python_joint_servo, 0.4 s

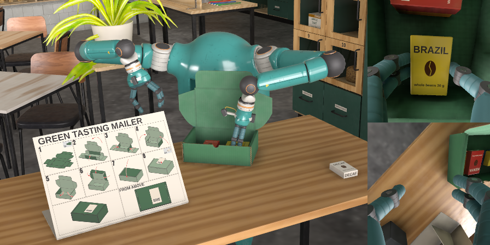R joints 109 82 -59 121 116 -80 -29, 421 -144 964, -3 34 -94, -10 93 34, 69, tips 0 -44 146, 12 43 147, -12 42 147. L joints 103 86 -77 132 96 -68 75, 396 191 829, 0 -20 -98, -99 -10 2, 49, tips 0 35 145, 12 -31 147, -12 -31 146. Torso joints 374. Base. Camera 2211 726 1608, -87 -36 -34, -36 93 -5
right.servo_j([1.895, 1.426, -1.032, 2.113, 2.022, -1.403, -0.506])
right.gripper.move(0.069)
right.move_thumb(0.000, -0.044, 0.146)
right.move_index(0.012, 0.043, 0.147)
right.move_middle(-0.012, 0.042, 0.147)
left.servo_j([1.790, 1.504, -1.348, 2.307, 1.669, -1.182, 1.304])
left.gripper.move(0.049)
left.move_thumb(0.000, 0.035, 0.145)
left.move_index(0.012, -0.031, 0.147)
left.move_middle(-0.012, -0.031, 0.146)
torso.move(0.374)
base.move(0.000, 0.000, 0.000)

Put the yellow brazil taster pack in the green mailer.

right.servo_j([1.886, 1.436, -1.030, 2.090, 2.026, -1.411, -0.539])
right.gripper.move(0.066)
right.move_thumb(0.000, -0.040, 0.146)
right.move_index(0.012, 0.039, 0.147)
right.move_middle(-0.012, 0.039, 0.147)
left.servo_j([1.780, 1.500, -1.352, 2.307, 1.655, -1.174, 1.308])
left.gripper.move(0.034)
left.move_thumb(0.000, 0.023, 0.143)
left.move_index(0.012, -0.021, 0.145)
left.move_middle(-0.012, -0.021, 0.144)
